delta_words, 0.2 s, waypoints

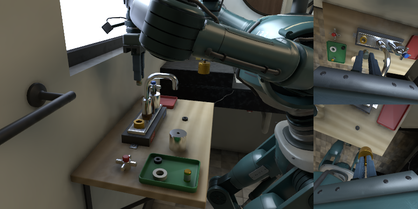R 177 163 846, 1 100 0, -36 1 93, 7. L -50 184 664, 1 100 0, 25 0 97, 16. Base. Camera 392, 0 38 92, 100 -1 0

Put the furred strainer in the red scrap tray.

R right 0 cw 1 close 7 L right 4 up 34 away 37 tipaway 0 close 5 B500500500
